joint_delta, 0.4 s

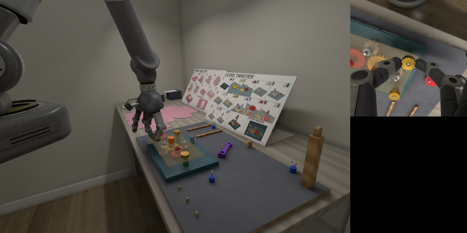R joints 21 27 5 132 -13 25 -88, 436 -110 87, 0 0 -100, 31 95 0, 22, tips 0 -24 175, 30 108 169, 0 21 178, -30 105 172. Torso joints 804. Base. Camera -63 -547 374, 79 52 -32, 53 -85 -8

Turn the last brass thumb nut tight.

R397499387499643502855485t500508497i500490506m500486495r500503497 B500500500
